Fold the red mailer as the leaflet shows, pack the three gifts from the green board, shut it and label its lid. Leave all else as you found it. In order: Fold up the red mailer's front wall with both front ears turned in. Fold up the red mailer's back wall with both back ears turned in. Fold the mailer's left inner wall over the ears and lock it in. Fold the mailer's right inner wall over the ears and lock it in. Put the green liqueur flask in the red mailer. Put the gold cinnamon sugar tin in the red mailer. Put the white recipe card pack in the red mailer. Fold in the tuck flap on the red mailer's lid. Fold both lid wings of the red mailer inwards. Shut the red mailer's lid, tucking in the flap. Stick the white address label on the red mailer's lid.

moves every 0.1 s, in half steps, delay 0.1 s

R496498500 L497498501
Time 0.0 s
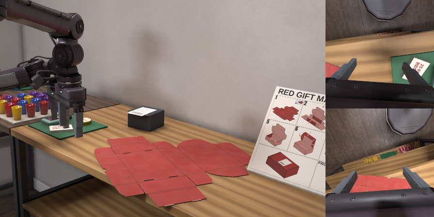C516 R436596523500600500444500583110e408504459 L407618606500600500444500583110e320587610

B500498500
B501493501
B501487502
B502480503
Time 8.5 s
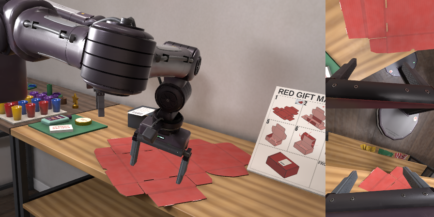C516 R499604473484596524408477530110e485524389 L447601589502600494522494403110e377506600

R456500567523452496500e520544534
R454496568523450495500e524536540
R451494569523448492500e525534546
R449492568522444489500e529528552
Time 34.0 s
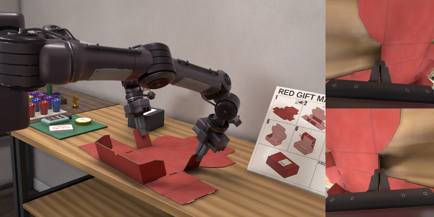C516 R530627552465589529558545432002e495541484 L484627605523589461559455433002e408539585

R500506484518498512504 L485504499485504482504
R504510477539498524500 L477508504470504463500
R500510475553494520500 L473508504472508451500
R497502476558492507500 L473502499485510444500
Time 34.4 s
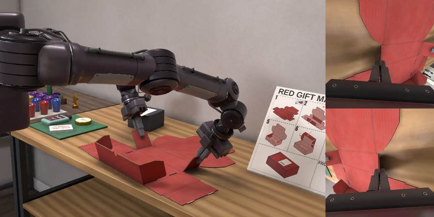C516 R531628551456580542553561441002e498545477 L483628606535580451552440439002e401544590

R494498474558488493500 L473496495499514440500
R491494475558484481500 L474494493507518440500
R491494475555478475500 L477492492515526442500
R490498476548470471500 L477496492522532448500
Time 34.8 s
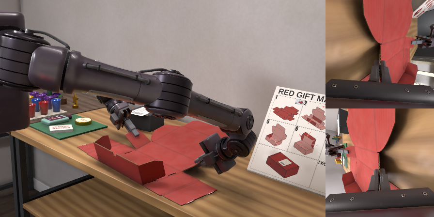C516 R531628547453555569557579476002e504553455 L479628606562555444516421440003e379553598

R489500478539460466504 L477500492528540456504
R489502478530456462500 L477502492534546464500
R490502481524454456500 L481502494540548469500
R492502482519456453500 L481502492544546474500
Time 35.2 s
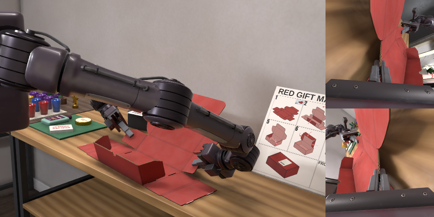C516 R529628543445543571573566517003e504555452 L474628604563543435473434430003e377555598

R493500483518458451500 L481500492547542476500
R492502485517462448500 L485500494547538476500
R493502487519464449500 L487502495548536474500
R492504489520472451500 L489502494546530475500
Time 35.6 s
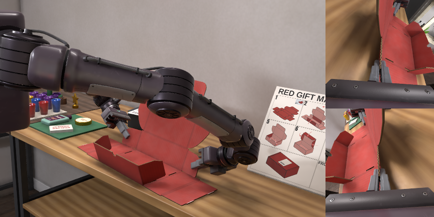C516 R527629540442553561581532549003e505549454 L472629603552553434440467427003e380548599

R486504488508502464500e510472444 L486504488534498487500
R478502486496536477500e506488401 L484502480521464500500
R469498485490554485500e497498393 L480496473516446509500e406490515
R466496486482562490500e491498413 L483496468512438516500
